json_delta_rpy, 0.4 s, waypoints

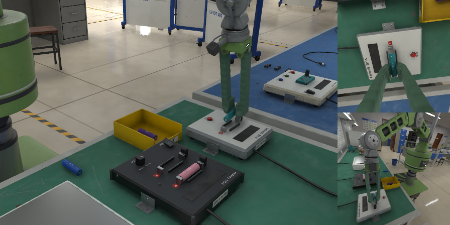R 450 -689 98, 22 1 -97, -2 100 1, 16. Camera -384 -1121 519, 70 57 -44, 64 -77 3

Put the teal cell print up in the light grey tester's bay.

{"arm": {"position": {"x": 0.1, "y": -0.7, "z": -3.6}, "rotation": {"roll": -0.3, "pitch": -0.1, "yaw": -0.5}, "grip": 0.10}}
